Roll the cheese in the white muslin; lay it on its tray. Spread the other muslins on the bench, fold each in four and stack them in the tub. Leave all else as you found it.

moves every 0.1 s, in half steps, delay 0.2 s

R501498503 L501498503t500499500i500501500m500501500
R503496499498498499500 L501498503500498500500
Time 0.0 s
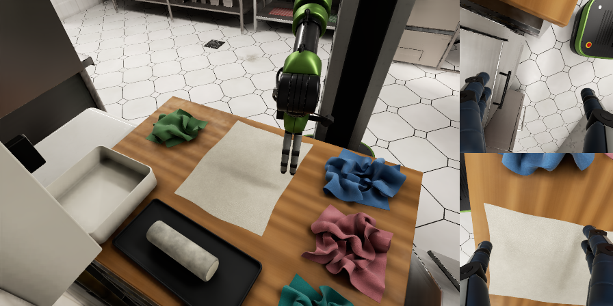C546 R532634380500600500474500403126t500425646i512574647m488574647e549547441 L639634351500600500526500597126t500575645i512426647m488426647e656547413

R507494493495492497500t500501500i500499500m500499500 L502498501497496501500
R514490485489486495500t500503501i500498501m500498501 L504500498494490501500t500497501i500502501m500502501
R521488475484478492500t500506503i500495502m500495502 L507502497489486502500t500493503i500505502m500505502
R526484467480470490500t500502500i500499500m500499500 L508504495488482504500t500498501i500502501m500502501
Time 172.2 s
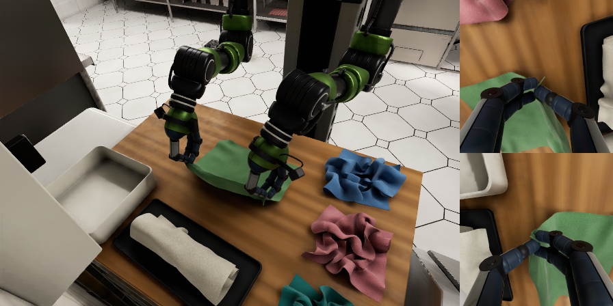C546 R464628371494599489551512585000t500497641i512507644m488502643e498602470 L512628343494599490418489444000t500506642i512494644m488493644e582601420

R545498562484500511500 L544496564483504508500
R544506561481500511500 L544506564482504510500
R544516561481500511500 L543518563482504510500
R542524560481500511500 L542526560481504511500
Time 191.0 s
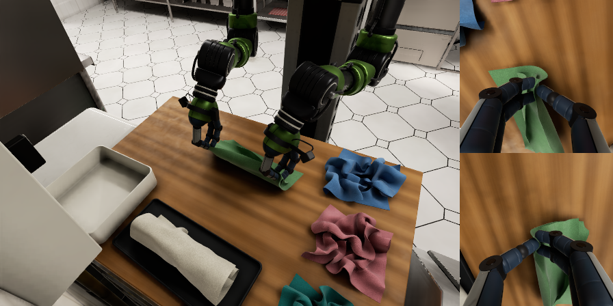C546 R475634388497600495556506583000t500495642i512507644m488507644e504606486 L521634358498600495417496445000t500509643i512492645m488494644e591605432

hold
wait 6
R503490507498504499500 L500490500499502502500
R505478515496508500500 L497480498497506501500
R508462524493512500500 L492464497497512501500
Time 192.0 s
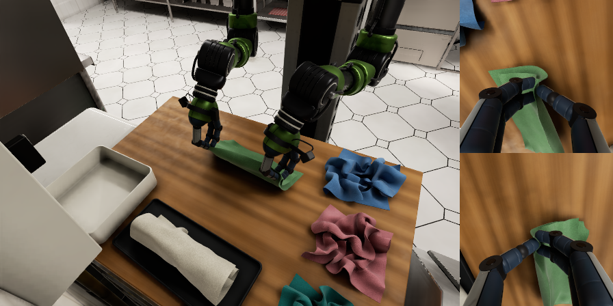C546 R475634388497600495556506583000t500495642i512507644m488507644e504606486 L521634358498600495417496445000t500509643i512492645m488494644e591605432

R513450532491518499500 L488450497496518500500
R519440541489524498500 L479440499496524500500
R522436547487530499500 L473434497494530498500
R526436552485534497500 L466434497495534497500
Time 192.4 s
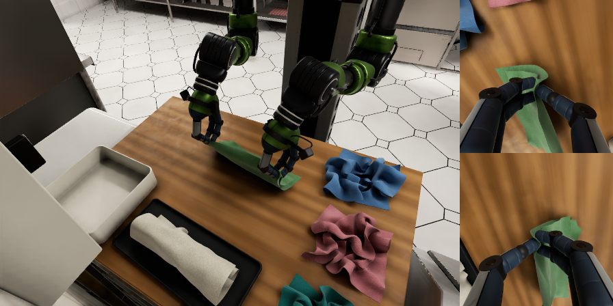C546 R476630391497600492561508579000t500495642i512507644m488507644e504606488 L520630358497600494414495449000t500509643i512492645m488494644e590605431

R528440556483538496500 L461438498495538497500
R533446557483540494500 L453444499496542495500
R535452556481542493500 L448450500496544495500
R538456553482542491500 L441456500494546494500
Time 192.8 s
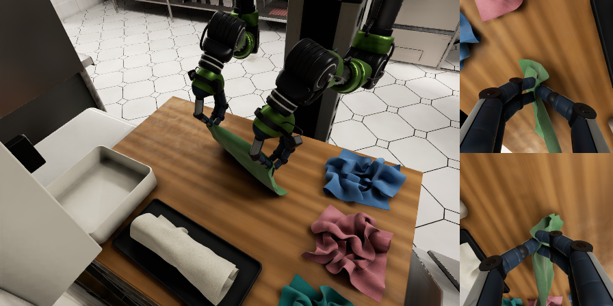C546 R479620398497599485573513567000t500495642i512507644m488507644e506607494 L515620357497600492407495465000t500509643i512492645m488494644e585603426

R539462551482542491500 L437460502496546495500
R539470546483542489500 L434468507497548493500
R538476544483542486500 L432474509497546493500
R539486539484542485500 L433482516497546493500
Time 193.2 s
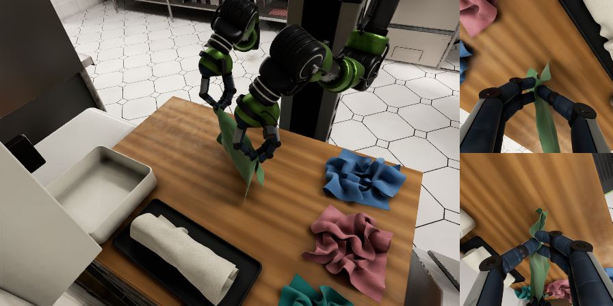C546 R485613406496597476587515547000t500495642i512507644m488506644e507607501 L506613357498599490401497489000t500509643i512492645m488494644e577599419

R541492533485542483500 L430490520496544495500
R541500529486542481500 L429498526496542495500
R541504524485540479500 L427502529496542495500
R538506519488538478500 L426506533496540495500
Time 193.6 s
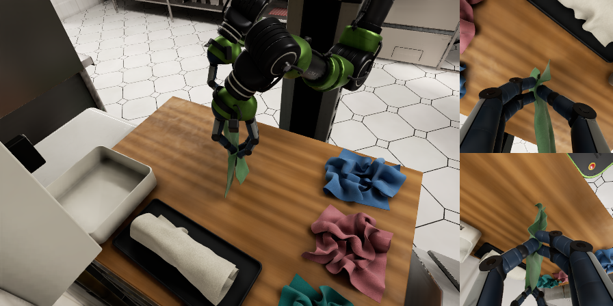C546 R490610412497594467596511525000t500495642i512507644m488506644e506607507 L495610358500599488401501513000t500509643i512492645m488494644e569595414

R530512517491536477500 L426510538496538495500
R516522515495534478500 L430522538497534493500
R505534515501530477500 L436534537499530494500
R492546516504524479500 L441546536499524494500
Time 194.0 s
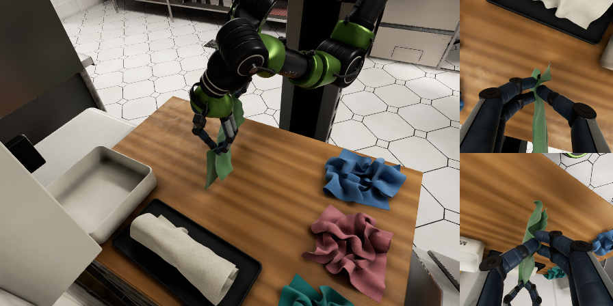C546 R496611415500592461600501503000t500495642i512507644m488506644e506607509 L483611363500599486406505535000t500509643i512492645m488494644e561591413

R485554516507520478500 L445554534499520497500
R479560518509518482500 L447558535498516496500
R475560520510516485500 L448558533499514497500
R469558523511516486500 L448556536499512497500
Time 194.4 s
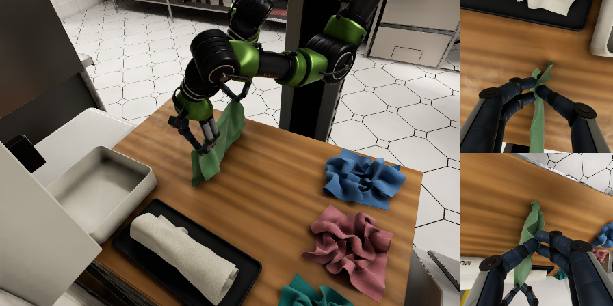C546 R496617417505592461599489488000t500495642i512507644m488506644e506606512 L473617368501599486413508548000t500509643i512492645m488494644e556588414

R464556527513514487500 L448556536499510497500
R457556530513514487500 L447556538500510496500
R454556530514512490500 L447556538
R452556534514512490500 L447556538502508497500
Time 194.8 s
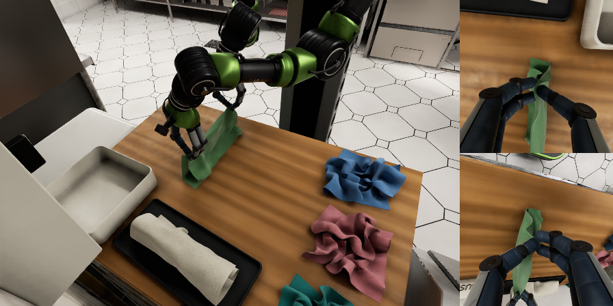C546 R491627421510594466596482479000t500495642i512507644m488506644e508606514 L465627373503599485417510554000t500509643i512492645m488494644e551585415

R451556532514512490500 L448556536503508499500
R452552534514512490500 L451554535503508499500
R454548530513512491500 L455548533503506499500
R462540526509510494500 L461538527
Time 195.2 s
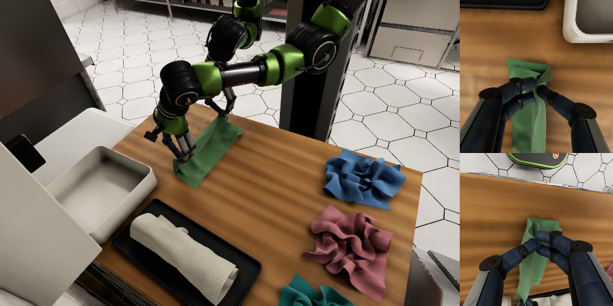C546 R484636425514595473593478471000t500495642i512507644m488506644e510606516 L456636378505599486419512558000t500509643i512492645m488494644e545581416

R470530521508508495500 L473528520
L484518514
R493508507i500485493
Rt500518489
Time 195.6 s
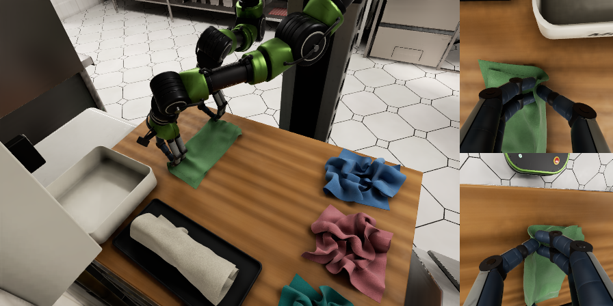C546 R477643430517596477590475465000t500495642i512507644m488506644e512606515 L449643383505599487421512560000t500509643i512492645m488494644e538575416

hold
hold
L503498499500502500500
hold
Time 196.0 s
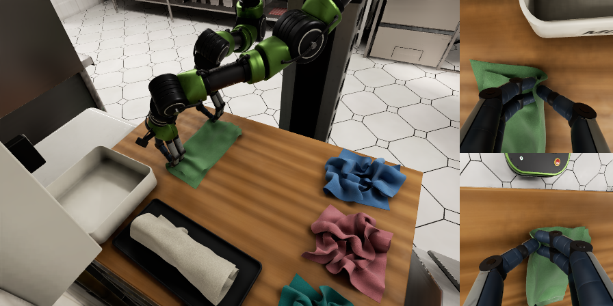C546 R476644430517596478590475464000t500495642i512507644m488506644e512606514 L448644384505599487421512560000t500509643i512492645m488494644e537574416

hold
L503496502500500500500
hold
L503498502
hold
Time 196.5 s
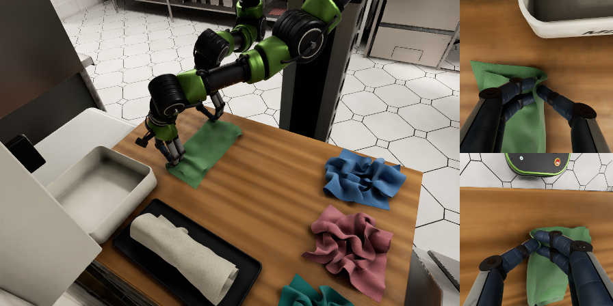C546 R475644430517596478590475463000t500495642i512507644m488506644e512606514 L448644384505599487421512561000t500509643i512492645m488494644e537573416

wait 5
Rt500517491i500486494m500487494 Lt500484492i500514494m500511495
Rt500508496i500493497m500493497 Lt500489495i500510496m500507497
Rt500495502i500503501m500504501 Lt500490496i500509497m500506498
Rt500490503i500507502m500508502 Lt500496499i500504499m500501500
Rt500489503i500508502m500508502 Lt500503502i500497501m500494502
Lt500506502i500495501m500492502
